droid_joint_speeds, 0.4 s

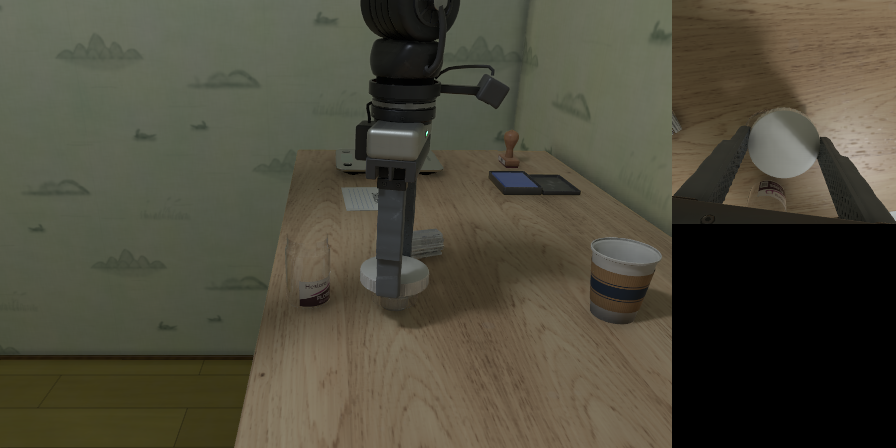R joints -41 53 2 88 -2 39 44, 430 373 58, 0 -1 -100, 0 -100 1, 73. Torso joints 261. Camera 508 -186 329, -23 90 -37, 97 25 1

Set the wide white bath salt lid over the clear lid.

[-0.04, 0.06, 0.00, -0.09, 0.00, 0.02, 0.04, 0.44, 0.000]
